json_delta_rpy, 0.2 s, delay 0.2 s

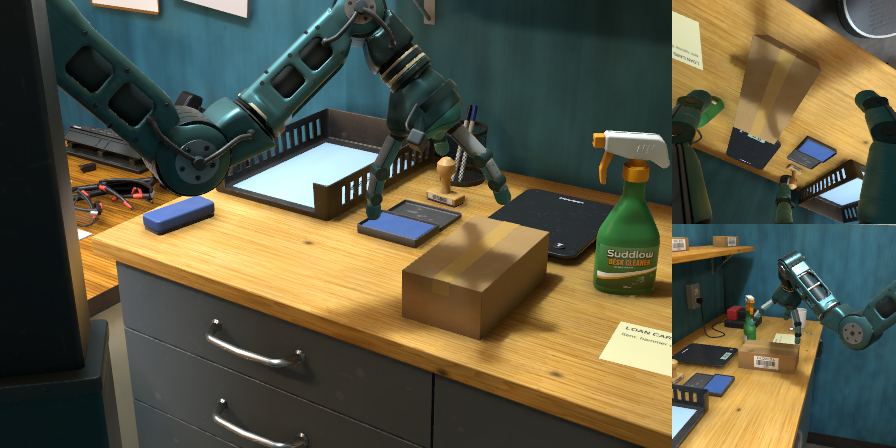R 184 -525 1068, 13 -23 -97, 75 66 -6, 148, tips 0 -94 147, 81 47 148, -81 47 148. Camera -933 -219 1524, 90 -14 -40, -16 -99 -2

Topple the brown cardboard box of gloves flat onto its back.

{"arm": {"position": {"x": 0.0, "y": -0.1, "z": 0.3}}}
